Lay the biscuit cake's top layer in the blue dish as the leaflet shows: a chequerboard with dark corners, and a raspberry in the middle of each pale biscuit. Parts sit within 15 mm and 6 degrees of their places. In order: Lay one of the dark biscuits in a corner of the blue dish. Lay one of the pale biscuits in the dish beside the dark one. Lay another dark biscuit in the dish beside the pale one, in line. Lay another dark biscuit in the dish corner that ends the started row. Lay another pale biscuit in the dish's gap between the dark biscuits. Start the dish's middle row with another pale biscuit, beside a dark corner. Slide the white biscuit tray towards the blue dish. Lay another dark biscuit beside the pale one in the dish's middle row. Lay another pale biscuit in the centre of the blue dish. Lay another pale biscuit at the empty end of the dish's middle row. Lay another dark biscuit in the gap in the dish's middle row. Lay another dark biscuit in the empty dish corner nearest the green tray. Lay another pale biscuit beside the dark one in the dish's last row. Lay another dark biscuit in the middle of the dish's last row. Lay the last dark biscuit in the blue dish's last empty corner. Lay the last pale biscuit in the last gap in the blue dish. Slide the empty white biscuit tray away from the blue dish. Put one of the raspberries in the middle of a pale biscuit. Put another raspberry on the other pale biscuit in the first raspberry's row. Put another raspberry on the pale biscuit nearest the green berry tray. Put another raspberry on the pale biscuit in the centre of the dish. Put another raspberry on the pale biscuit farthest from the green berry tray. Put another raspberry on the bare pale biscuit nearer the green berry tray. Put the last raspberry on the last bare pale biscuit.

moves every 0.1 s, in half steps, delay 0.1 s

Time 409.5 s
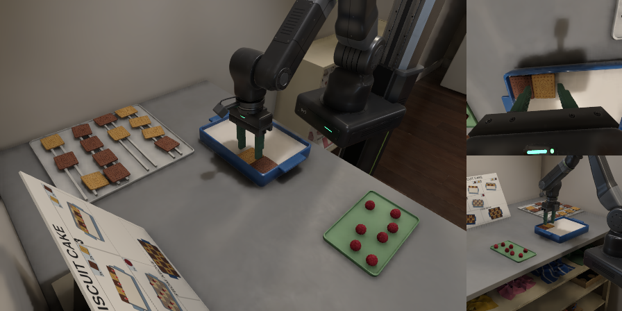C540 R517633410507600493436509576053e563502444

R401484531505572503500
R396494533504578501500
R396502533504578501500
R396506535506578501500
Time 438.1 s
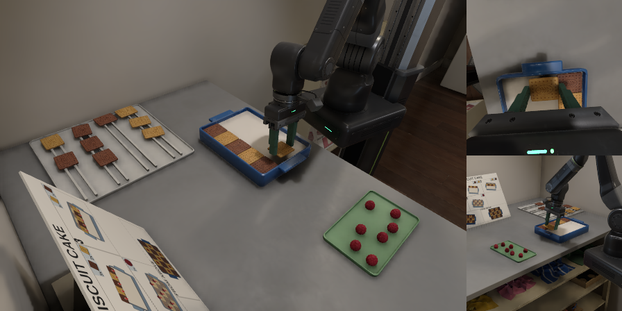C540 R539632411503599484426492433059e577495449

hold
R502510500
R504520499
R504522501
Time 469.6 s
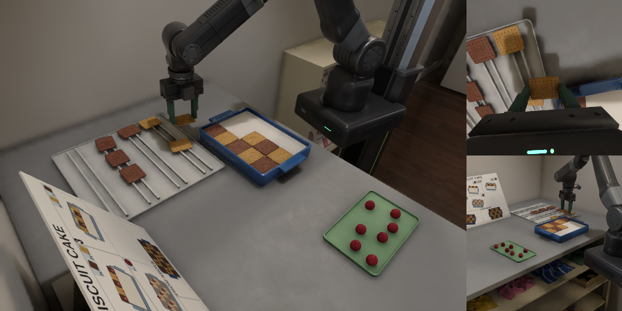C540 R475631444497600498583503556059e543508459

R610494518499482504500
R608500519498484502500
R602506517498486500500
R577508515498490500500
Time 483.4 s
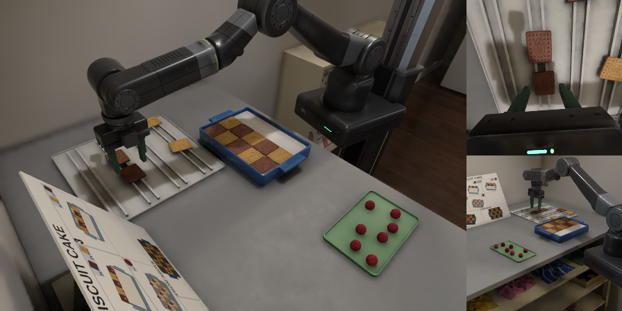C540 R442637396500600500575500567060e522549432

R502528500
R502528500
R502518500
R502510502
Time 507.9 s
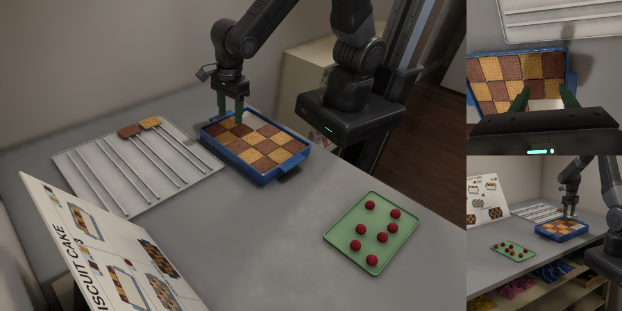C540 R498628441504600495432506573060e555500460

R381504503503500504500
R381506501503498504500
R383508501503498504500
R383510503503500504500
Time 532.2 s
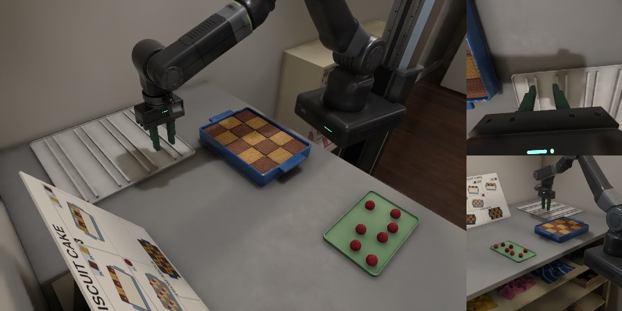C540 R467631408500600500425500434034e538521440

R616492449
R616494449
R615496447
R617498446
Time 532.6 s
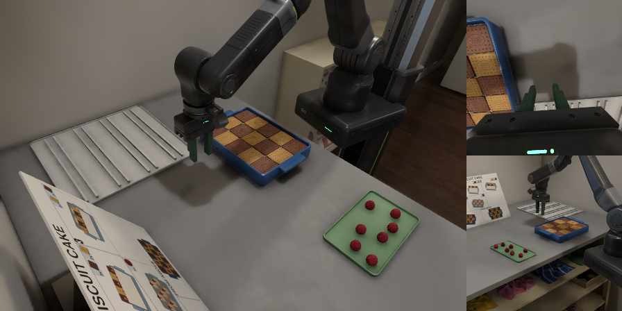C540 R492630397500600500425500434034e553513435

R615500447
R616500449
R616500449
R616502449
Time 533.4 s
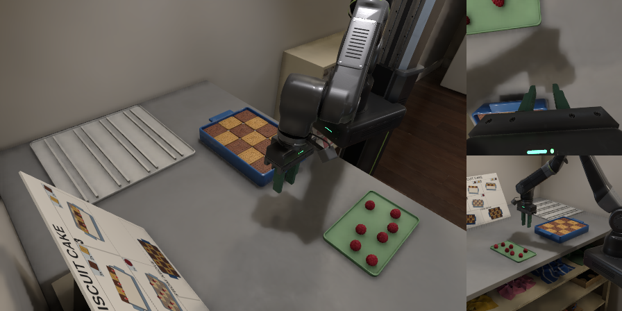C540 R542632374500600500425500434034e580507426

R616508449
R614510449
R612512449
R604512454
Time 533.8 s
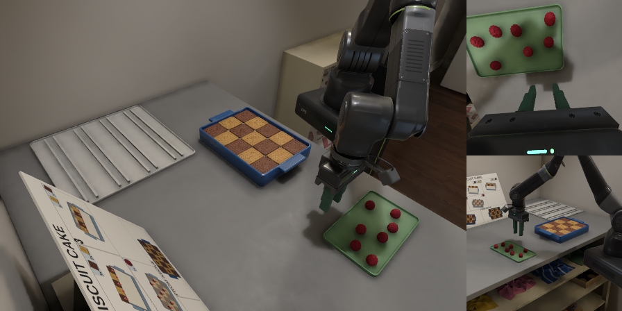C540 R567634362500600500425500434034e593508420

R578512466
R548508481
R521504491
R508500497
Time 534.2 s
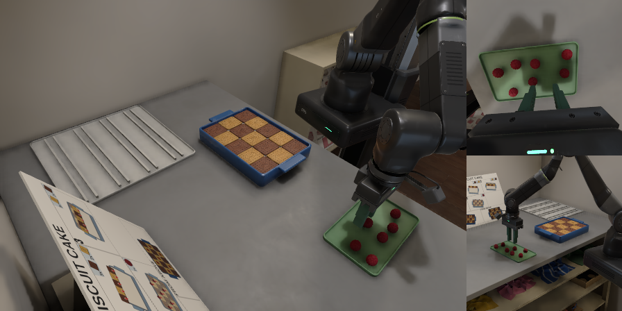C540 R578636357500600500425500434034e599510418

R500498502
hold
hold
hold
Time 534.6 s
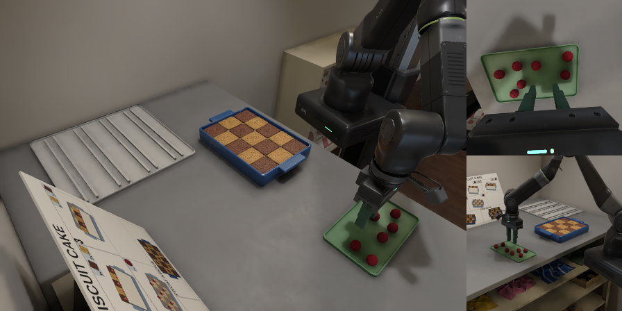C540 R579637357500600500425500434034e599510417

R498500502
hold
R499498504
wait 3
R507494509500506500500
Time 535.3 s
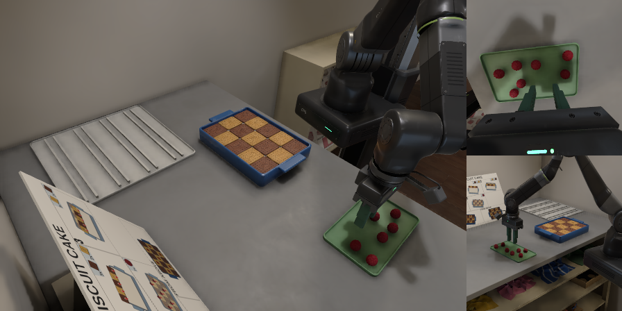C540 R578636357500600500425500434034e599510417

R519488519500514500500
R537492533500526502500
R549500543500534502500
R544506538500528500500
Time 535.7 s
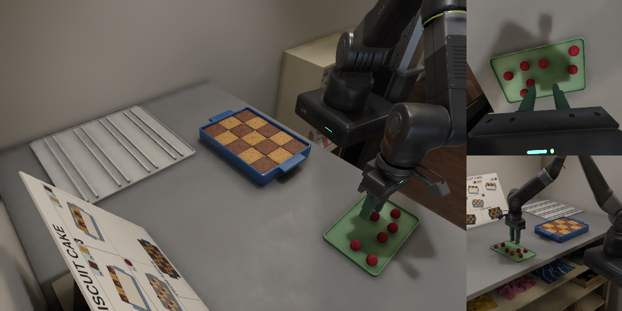C540 R585636363499600500414500448034e603507421

R528506524500516498500
R512504512500508498500
hold
R500498502500500500500
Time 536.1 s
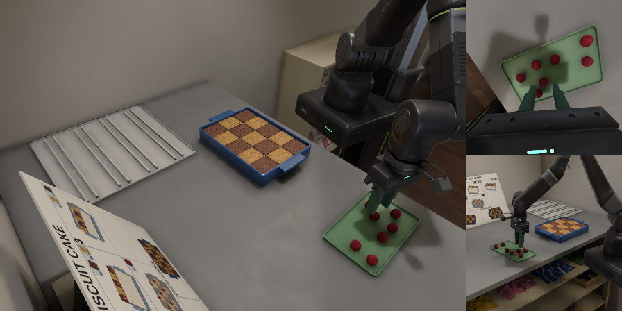C540 R589636366500600500411500455034e605506423

hold
R500502502
R500518502
R502532500
R502532500
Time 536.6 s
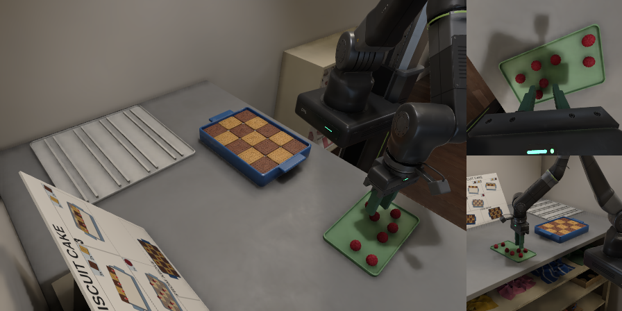C540 R589640366500600500411500455034e605508420

R502524502500500500490
R500514502
hold
hold
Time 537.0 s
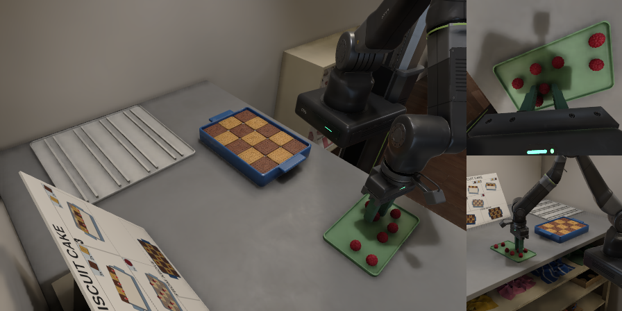C540 R590644366500600500411500455024e605510418

hold
R500500502
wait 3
R500498502500500500497
hold
hold
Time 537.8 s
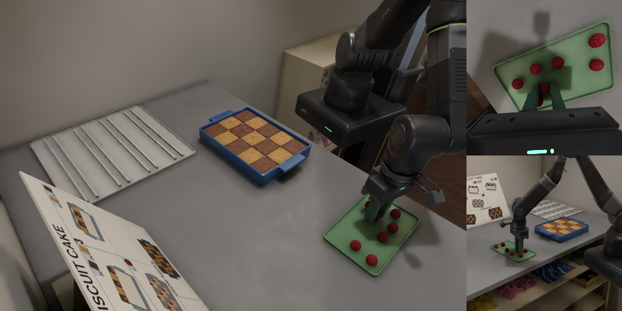C540 R590644366500600500411500455021e605510418

hold
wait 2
R497480505
R489460510
R460446528
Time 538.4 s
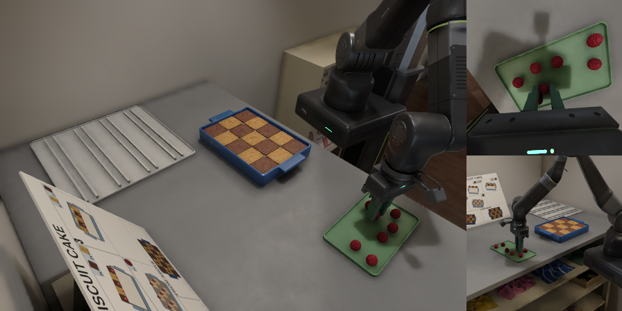C540 R589641366500600500411500455021e605509419

R428446547
R406456560
R396470566
R393480568
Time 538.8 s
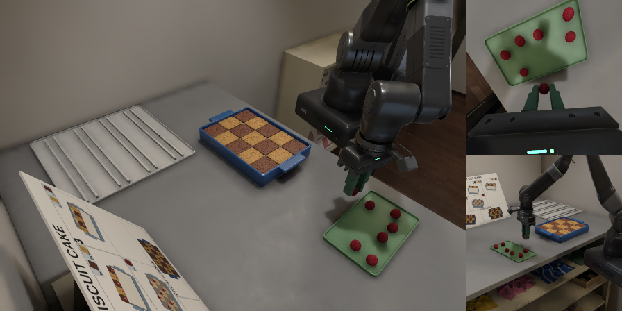C540 R570631378501600500411501455021e595501431

R393486568
R393490570
R391494571
R391500571
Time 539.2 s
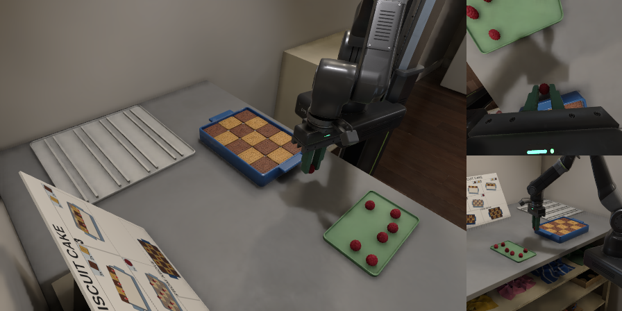C540 R547629392501600500411501455021e583498438

R393504568500500502500
R395508568
R402512563
R426514547
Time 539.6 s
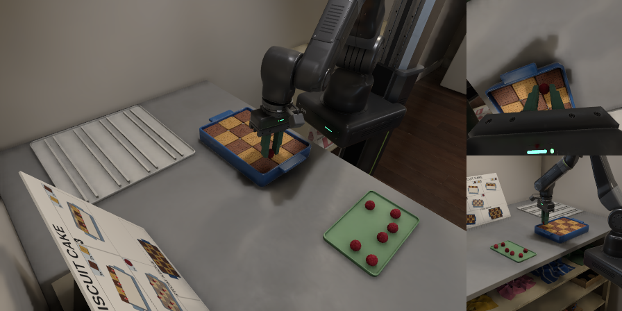C540 R527630405501600500411501455021e574499442

R454514531
R478516515
R493516505
R500512500
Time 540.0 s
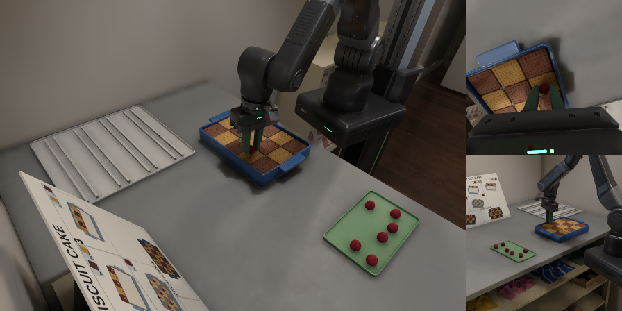C540 R518633410500600500411500455021e566502443

R502508500
hold
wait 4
R502498502
hold
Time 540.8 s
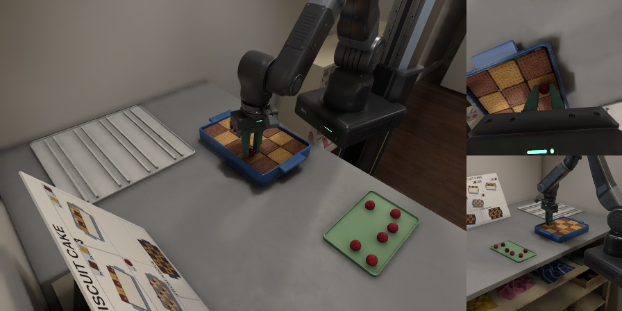C540 R518635410500600500411500455021e565503441

hold
R502498502500500500509
hold
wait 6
R502480502
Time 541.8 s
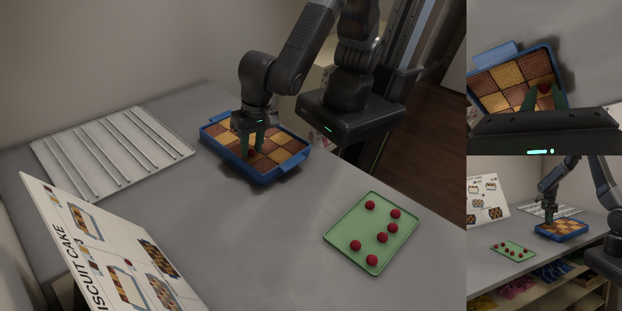C540 R518635410500600500411500455030e565503441

R510464499500500500504
R544464481
R581476462
R602488451
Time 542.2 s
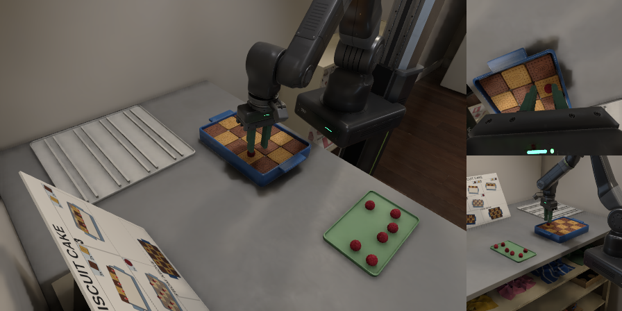C540 R525629407500600500411500455030e570500444

R608496448
R608502448
R608504448
R608508448
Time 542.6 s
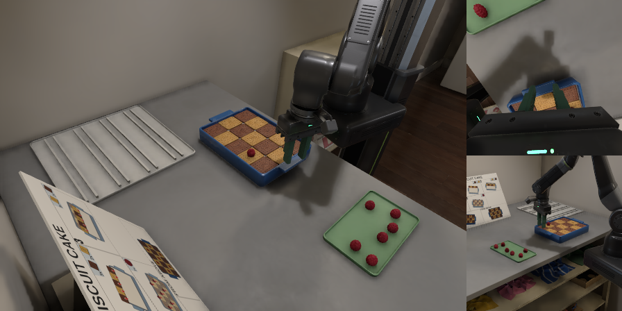C540 R550629394500600501411500455034e586497440

R608512448
R606514448
R606516448
R604520450
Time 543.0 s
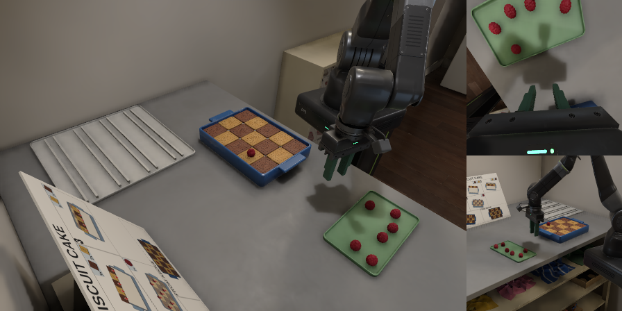C540 R573631383499600501411500455034e597499434

R596524454
R570522466
R543518479
R519508491
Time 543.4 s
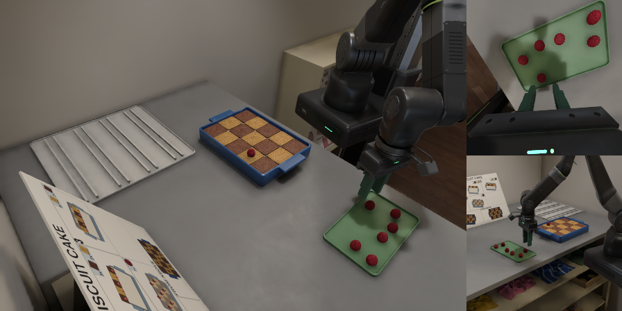C540 R589636375500600501411500455034e605503427

hold
hold
hold
hold
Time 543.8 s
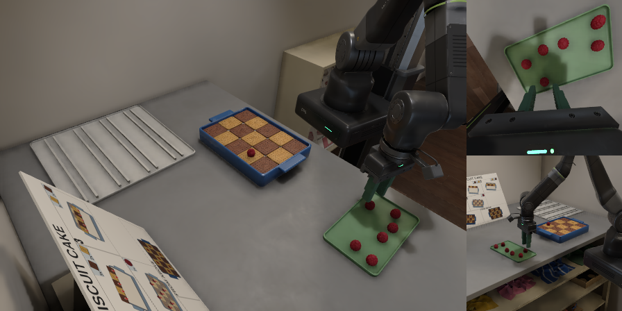C540 R590636375500600500411500455034e605503427

R500500502
hold
R498500502
R498500502
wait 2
R500516500
R502532498
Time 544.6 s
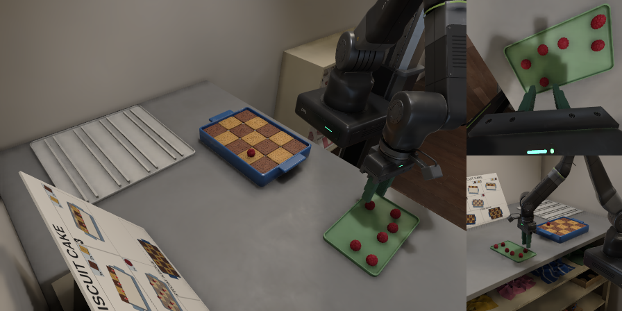C540 R590638375500600500411500455034e605504426

R502534498
R500524502498500500489
R498512502
R500506502
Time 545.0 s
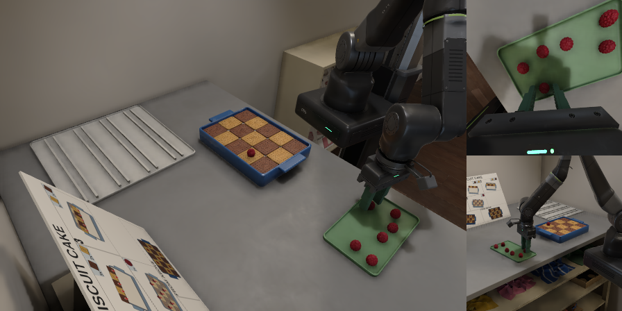C540 R590644374500600500411500455034e605507422

hold
hold
R498498502
hold
hold
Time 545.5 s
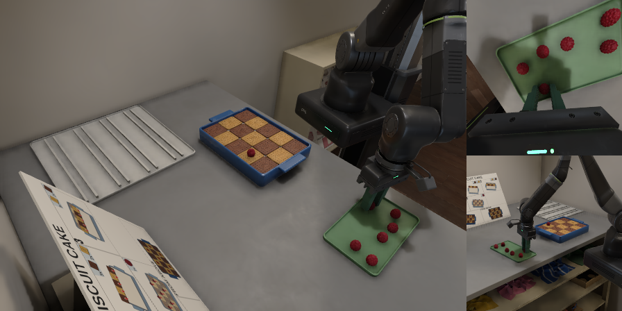C540 R590644374500600500411500455023e605507421

hold
R500498502500500500497
hold
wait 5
R498480502
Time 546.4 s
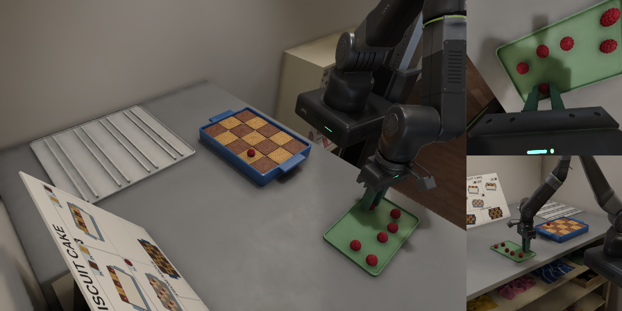C540 R590644374500600500411500455021e605507421

R491462507
R463450526
R432448544
R409456558
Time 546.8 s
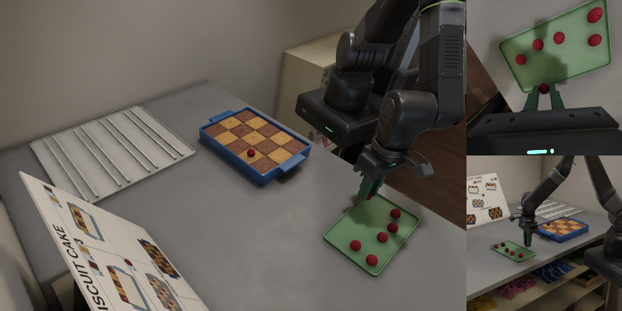C540 R582635379500600500411500455021e601501430

R404468561
R400476565
R400480565
R398486565
